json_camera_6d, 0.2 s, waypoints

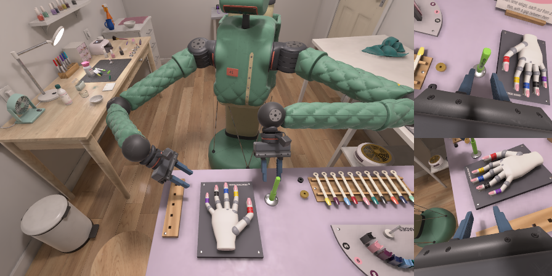R -71 146 715, 74 55 38, -16 71 -69, 45. L 219 134 670, 4 99 10, -100 3 7, 36. Base. Camera 675, -7 -70 -71
{"right": {"position": [-0.071, 0.146, 0.715], "rotation": [0.646, -0.450, -0.616, -0.165, 0.706, -0.688], "gripper": 0.045}, "left": {"position": [0.219, 0.134, 0.670], "rotation": [-0.065, 0.103, -0.993, -0.997, 0.031, 0.068], "gripper": 0.036}, "base": [0.000, 0.000, 0.000]}

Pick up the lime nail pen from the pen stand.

{"right": {"position": [-0.070, 0.146, 0.715], "rotation": [0.646, -0.450, -0.616, -0.165, 0.706, -0.688], "gripper": 0.045}, "left": {"position": [0.224, 0.160, 0.660], "rotation": [-0.064, 0.103, -0.993, -0.997, 0.031, 0.068], "gripper": 0.036}, "base": [0.000, 0.000, -0.001]}
